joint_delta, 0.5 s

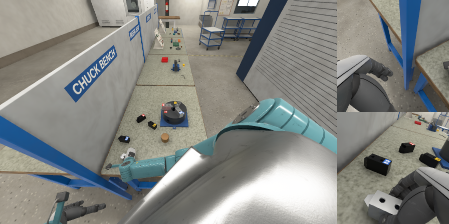R joints 18 0 -52 62 -33 -65 130, 453 -68 27, 38 25 -89, 55 -83 0, 27, tips 15 27 124, 21 68 125, 4 69 125. L joints -2 24 -33 140 8 -103 96, 287 118 229, -3 -55 -84, -68 -60 42, 96, tips 15 12 123, 21 -106 124, 4 -106 125. Torso joints 566. Base. Head -45 47. Camera 72 -56 743, 49 -48 -73, -70 -71 0

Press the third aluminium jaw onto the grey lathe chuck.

R493634522740614445352485t502516496i500488497m500495499 L500500500501500499500500 B500500500 E501500
